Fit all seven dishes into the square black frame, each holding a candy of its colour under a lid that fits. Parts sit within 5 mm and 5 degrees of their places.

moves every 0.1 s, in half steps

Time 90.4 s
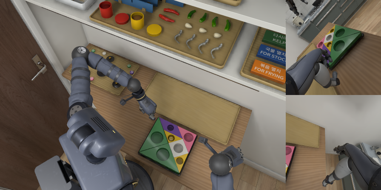C559 R578741312500600500584500554096t515488623i521606624m504606625r487607622l472604602e557721223 L493784388501600500428500569020t516478607i517429608m506456574r490460566l479461560e412712438

L402498583500496500500
L403498584500496503500
L403500584
L403500584501498501500
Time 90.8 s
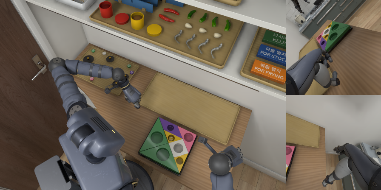C559 R578741312500600500584500554096t515488623i521606624m504606625r487607622l472604602e557721222 L472784406501600500426501568020t516478607i517429608m506456574r490460566l479461560e381721428

L403504584501496501500e406542430
L403506584500496503500e424540435
L403506584500496503500e442532442
L402508586500496503500e455524449
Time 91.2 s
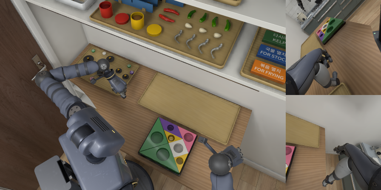C559 R578741312500600500584500554096t515488623i521606624m504606625r487607622l472604602e557721223 L451785423501600500424501565020t516478607i517429608m506456574r490460566l479461560e364729413

L402508586e468518459
L402510586501496501500
L403512587
L402516586500496503500
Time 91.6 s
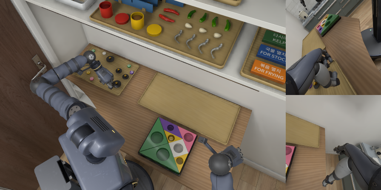C559 R578741312500600500584500554096t515488623i521606624m504606625r487607622l472604602e557720222 L430787441501600500422501563020t516478607i517429608m506456574r490460566l479461560e358732406

L403516584500496503500e500502500
L403516584e506504506
L410516580501496501500
L418516573
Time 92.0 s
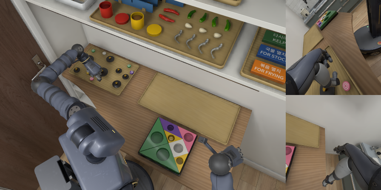C559 R578741312500600500584500554096t515488623i521606624m504606625r487607622l472604602e557720222 L410791458502600500421502561020t516478607i517429608m506456574r490460566l479461560e359732407

L435514556501498504500
L456510541501498504500
L477504523
L491500508
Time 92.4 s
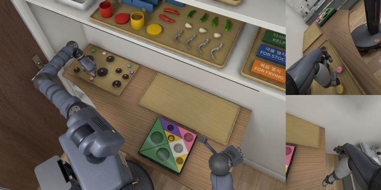C559 R578741312500600500584500554096t515488623i521606624m504606625r487607622l472604602e557720222 L402793466500600500420500560020t516478607i517429608m506456574r490460566l479461560e362730411

hold
hold
L500516500
L500532500
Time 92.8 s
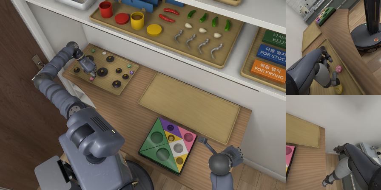C559 R578741312500600500584500554096t515488623i521606624m504606625r487607622l472604602e557720222 L402795466500600500420500560020t516478607i517429608m506456574r490460566l479461560e362730411

L501538501
L501538501
L500532500
L500526500
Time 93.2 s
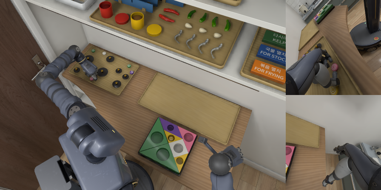C559 R578741312500600500584500554096t515488623i521606624m504606625r487607622l472604602e557720222 L402803466500600500420500560020t516478607i517429608m506456574r490460566l479461560e364731413

L500514500
hold
L499500499
Le499508499
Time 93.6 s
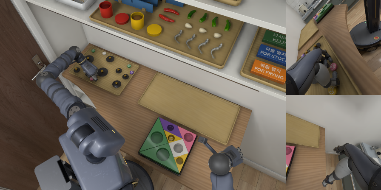C559 R578741312500600500584500554096t515488623i521606624m504606625r487607622l472604602e557720222 L402804466500600500420500560020t516478607i517429608m506456574r490460566l479461560e364731413

hold
hold
Lt501496500i501504500
Lt501495500i501505500
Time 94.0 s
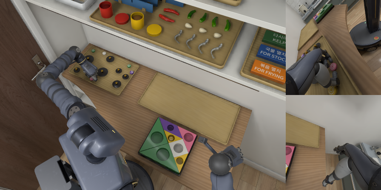C559 R578741312500600500584500554096t515488623i521606624m504606625r487607622l472604602e557721223 L402804466500600500420500560017t517476607i517431608m506456574r490460566l479461560e364732413

hold
Li500505500
Lt500498500i500505500
Li500505500
Lt500501499i500501499l500500499
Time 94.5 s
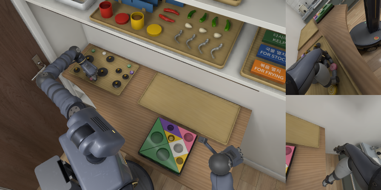C559 R578741312500600500584500554096t515488623i521606624m504606625r487607622l472604602e557721223 L402804466500600500420500560012t517473607i517436608m506456574r490460566l479461560e364732413

Lt500498498i501503498m500500498r500499498l500499498
Lt500496497i501504497m500500497r500500497l501500497
Lt500496498m500500497l501500497
Lt500495498i501506498m500500497r500500497l501500497
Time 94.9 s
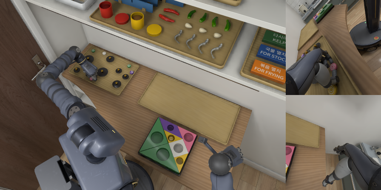C559 R578741312500600500584500554096t515488623i521606624m504606625r487607622l472604602e557721223 L402804466500600500420500560011t518472606i518435608m506456572r490460563l479461557e364732413

Lm500500497r500500497
Li501507498m500500497l500500498
L500496500m500500497r500500497l500500498
L500476500
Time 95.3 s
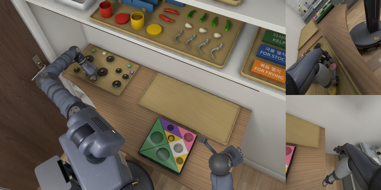C559 R578741312500600500584500554096t515488623i521606624m504606625r487607622l472604602e557721223 L402803466500600500420500560011t517472607i518435608m506456568r490460560l479461554e364731413

L501452499m500500497r500499497l500499498
L511436492
L527434479m500500497r500499498l500499498
L557452458
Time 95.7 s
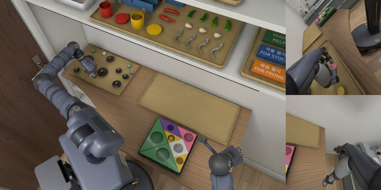C559 R578741312500600500584500554096t515488623i521606624m504606625r487607622l472604602e557721223 L405791464500600500420500560011t517472607i518435608m506456565r490459557l478460552e361731410

L585476438
L601486428i501507497m500499499r500499499l500499499e492506489
L604488426e497508494
L605490424e504502504
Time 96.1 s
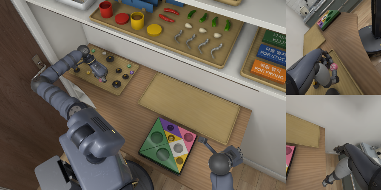C559 R578741312500600500584500554096t515488623i521606624m504606625r487607622l472604602e557721223 L425787449499600500420499560011t517472607i518435608m506456563r490459556l478459551e359732407

L605492424t500496498r499498499e511496514
L604492426e518492524
L604494426e528488534
L605496424
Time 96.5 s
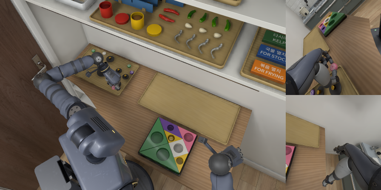C559 R578741312500600500584500554096t515488623i521606624m504606625r487607622l472604602e557721223 L447785433499600501420499560011t518472607i518435608m506455563r490457556l478458551e363730412

L605496424
L604498426
L604500426
L604502426
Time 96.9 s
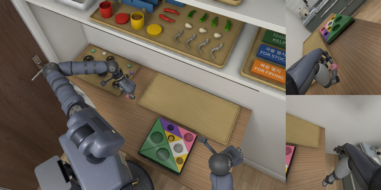C559 R578741312500600500584500554096t515488623i521606624m504606625r487607622l472604602e557721223 L470784417499600500420499560011t518472607i518435608m506455563r490457556l478458551e376723424

L604502426
L606504426e624456554
L606506426
L605506427
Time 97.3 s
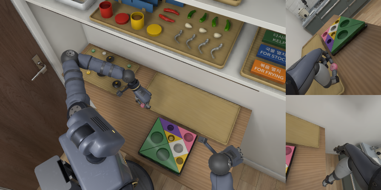C559 R578741312500600500584500554096t515488623i521606624m504606625r487607622l472604602e557721223 L492785401499600500420499560011t518472607i518435608m506455563r490457556l478458551e402714436

L604508426
L605510427
L605512427e649478491
L606512426e644482478
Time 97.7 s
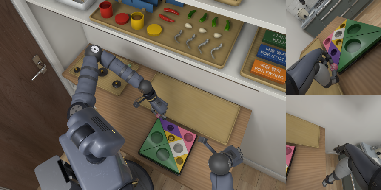C559 R578741312500600500584500554096t515488623i521606624m504606625r487607622l472604602e557721223 L514787384499600500420499560011t518472607i518435608m506455563r490457556l478458551e434709438

L608512427e636492467
L605514427e630504455
L604516428e620510448
L599514433e609516443
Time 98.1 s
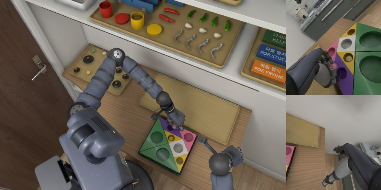C559 R578741312500600500584500554096t515488623i521606624m504606625r487607622l472604602e557721223 L537790368499600500420499560011t518472607i518435608m506455563r490457556l478458551e462709429

L591516438e592518442
L572514451
L550510468
L528504486
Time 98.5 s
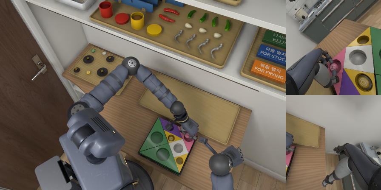C559 R578741312500600500584500554096t515488623i521606624m504606625r487607622l472604602e557721223 L552793357499600500420499560011t518472607i518435608m506455563r490457556l478458551e477713419

hold
hold
hold
hold
hold
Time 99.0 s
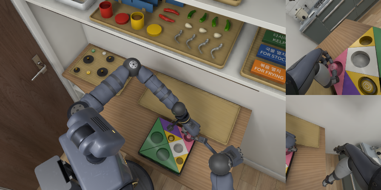C559 R578741312500600500584500554096t515488623i521606624m504606625r487607622l472604602e557721223 L553793357500600500420500560011t518472607i518436608m506455563r490457556l478458551e478713418

L500510500
L501520501
L500522500
L500516500
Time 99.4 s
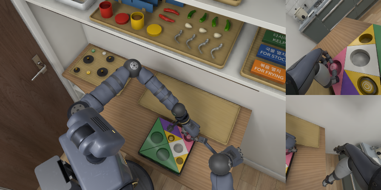C559 R578741312500600500584500554096t515488623i521606624m504606625r487607622l472604602e557721223 L554796357500600500420500560011t518472607i518436608m506455563r490457556l478458551e479715418

L500508500
hold
L500500500
hold
Lt500497499i501505498
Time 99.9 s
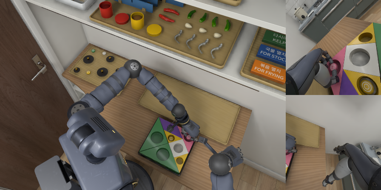C559 R578741312500600500584500554096t515488623i521606624m504606625r487607622l472604602e557721223 L554797357500600500420500560011t518472607i518436608m506455563r490457556l478458551e479716418

Lt500499499i500502499
Lt500501500i500499500
Lt500502500i500498500
Lt500504500i500496500
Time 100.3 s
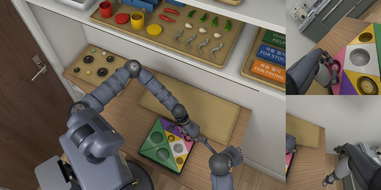C559 R578741312500600500584500554096t515488623i521606624m504606625r487607622l472604602e557721223 L554797357500600500420500560013t518473607i518434608m506455563r490457556l478458551e479716418

Lt499505500i499494500m500501502r500501502l500501501
Lm500501506r500502504l500501504
Lm500502507r501503505l501502506
Li500498500m500501507r500501506l501500504
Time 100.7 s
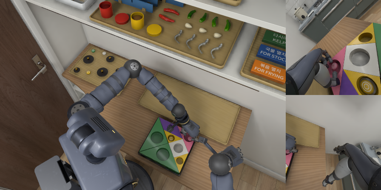C559 R578741312500600500584500554096t515488623i521606624m504606625r487607622l472604602e557721223 L554797357500600500420500560019t517477607i517430608m506457569r490460560l478460555e479716418

Lm500500505l500500502
L500496500m500499504r500500504l500500502
L499472501r500500502
L494450508500498500500r500500502e486460508
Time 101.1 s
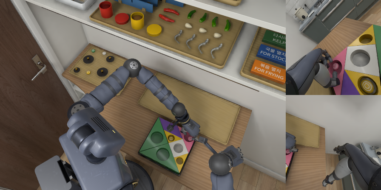C559 R578741312500600500584500554096t515488623i521606624m504606625r487607622l472604602e557721223 L554793357500600500420500560020t517478607i517429608m506457574r490459564l478460558e478715418

L474452537500484500500r500500502l501500501e465450524
L453466569500468500500
L437478590500460500500i500501500l500500501
L432486599500456500500
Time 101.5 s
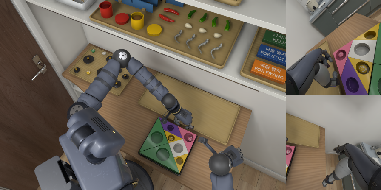C559 R578741312500600500584500554096t515488623i521606624m504606625r487607622l472604602e557721223 L543787372500600500408500539020t517478607i517429608m506456574r490460566l478460559e466706426

L429490601500454500500l500501501
L430490600500454500500e394500543
L430492600501454501500t500499500
L430494600500452503500
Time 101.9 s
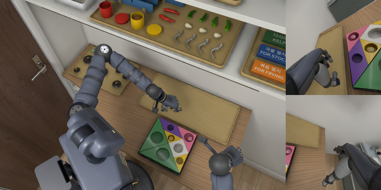C559 R578741312500600500584500554096t515488623i521606624m504606625r487607622l472604602e557721223 L528784395501600500400501505019t517477607i517429608m506456574r490460566l478461559e443707436

L430496603500452503500
L430498603501454501500e397512512
L429502601500454500500e400512504
L430504600500454500500e405514498
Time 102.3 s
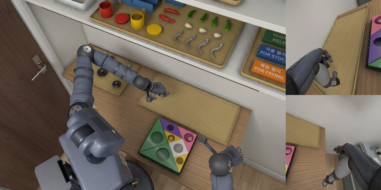C559 R578741312500600500584500554096t515488623i521606624m504606625r487607622l472604602e557721223 L512784417501600500405501469019t517477607i517429608m506456574r490460566l478461559e420710439

L432504601501454501500e417520492
L432506601501454501500e419518490
L430510603501454501500e432518486
L429510601501454501500e436516484
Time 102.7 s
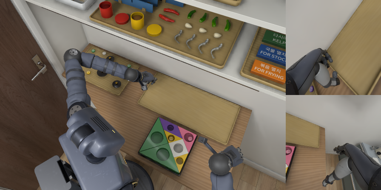C559 R578741312500600500584500554096t515488623i521606624m504606625r487607622l472604602e557720222 L497786439500600500421500438019t517477607i517429608m506456574r490460566l478461559e402714436

L430512600500454500500e444518483
L432514601500454500500e453520487
L433516600501454501500
L433518597501456501500
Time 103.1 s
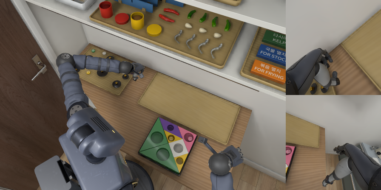C559 R578741312500600500584500554096t515488623i521606624m504606625r487607622l472604602e557721223 L481789461500600500447500415019t517477607i517429608m506456574r490460566l478461559e391718433

L439516589500460500500
L446514576500466500500
L460512556501474501500
L474508539501482501500
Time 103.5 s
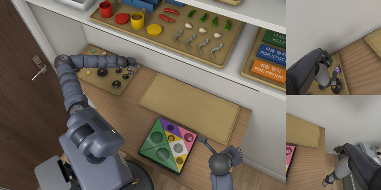C559 R578741312500600500584500554096t515488623i521606624m504606625r487607622l472604602e557721223 L471792476500600500468500405019t517477607i517429608m506456574r490460566l478461559e388719432

L489504520501490501500
L497502506
hold
hold
L499516496
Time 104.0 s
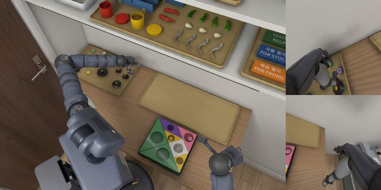C559 R578741312500600500584500554096t515488623i521606624m504606625r487607622l472604602e557721223 L470793478500600500471500404019t517477607i517429608m506456574r490460566l478461559e389719432

L497532494499500499500
L497538494
L499536496
L500532497
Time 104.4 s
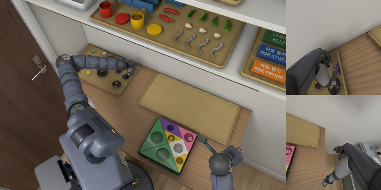C559 R578741312500600500584500554096t515488623i521606624m504606625r487607622l472604602e557721223 L469800477500600500471500404019t517477607i517429608m506456574r490460566l478461559e390720432

L500526497
L499514499
hold
hold
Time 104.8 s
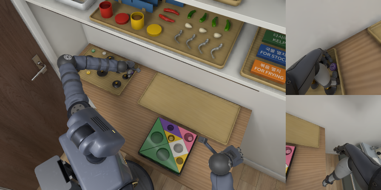C559 R578741312500600500584500554096t515488623i521606624m504606625r487607622l472604602e557721223 L469804477500600500471500404019t517477607i517429608m506456574r490460566l478461559e392721433

Lt500496500i500504500
Lt501495500i501505500
Li501505500
Li501505500
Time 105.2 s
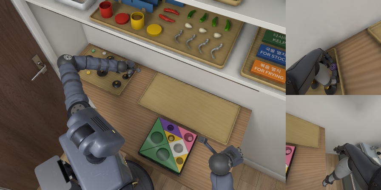C559 R578741312500600500584500554096t515488623i521606624m504606625r487607622l472604602e557721223 L469804477500600500471500404012t518473607i518435608m506456574r490460566l478461559e391721433

L500500500t500498500i500505500
Lt500502499i500501499
Lt499499498i500503498m500500498r500500498l501500498
Lt500497497i501504497m500500497r500500497
Lt500496498m500500497l501499497
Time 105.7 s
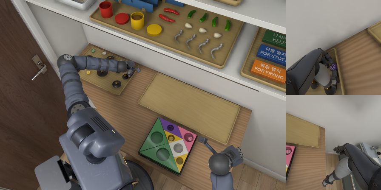C559 R578741312500600500584500554096t515488623i521606624m504606625r487607622l472604602e557721223 L469804477500600500471500404012t517473606i518436607m506456572r490460565l479461558e392721433

Lt501495499i501506498m500500497r500500497
Lt500496499m500500497r500500497l501500498
Lm500500497r500500497l500500498
Lm500500497r500500497l500500498
